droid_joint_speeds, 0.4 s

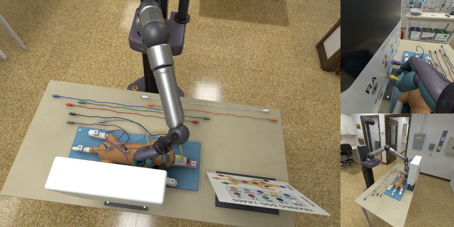R joints -13 63 11 56 113 -65 -23, 770 74 205, 58 -5 -81, -8 -100 0, 0, tips 17 36 124, 16 58 125, 7 45 64, -10 43 56, -22 41 51. Torso joints 755. Base. Camera 920 159 1079, -44 0 -90, -12 99 5

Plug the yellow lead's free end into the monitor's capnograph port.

[-0.01, 0.08, 0.02, -0.17, 0.02, -0.05, -0.08, 1.00, 0.000, 0.000, 0.000, 0.002, -0.003, 0.000, 0.000, -0.003, -0.001, 0.000, 0.000, 0.000, 0.000, 0.000, 0.000, 0.000, 0.000, 0.000, 0.000]
